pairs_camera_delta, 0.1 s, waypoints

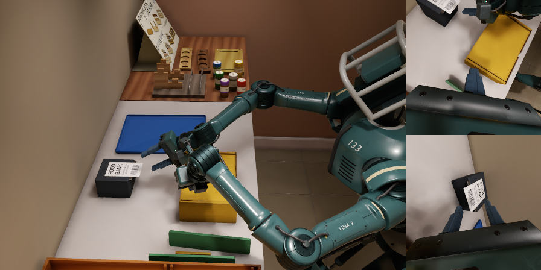R -173 85 1498, -86 41 31, -51 -73 -44, 50. L -30 145 1292, -16 41 90, 96 -16 24, 0. Base. Camera 1005, -1 -84 -55

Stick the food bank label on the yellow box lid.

R: position x=-10 y=+4 z=+3 rotation rx=+0.0 ry=+0.0 rz=-0.1 | L: position x=+0 y=-1 z=+0 grip=+1 | base forward=+0 left=+0 turn_left=+0.0
